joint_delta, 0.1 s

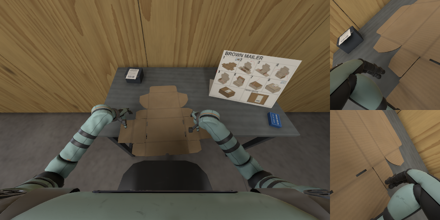R joints 10 25 -28 119 37 -101 56, 398 -176 842, -5 -14 -99, 98 18 -7, 81, tips 13 -11 103, 18 89 104, 4 89 105. L joints 9 35 -18 115 53 -87 55, 415 220 846, -10 -14 -99, -99 10 9, 81, tips 13 11 103, 18 -89 104, 3 -89 105. Torso joints 308. Base. Head 0 53. Camera 97 1 1425, 55 0 -83, 0 -100 0

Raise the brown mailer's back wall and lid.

R497502477526504498484500t500500500i500500500 L498537539460621600390500t500500500i500500500m500499500 B500500500
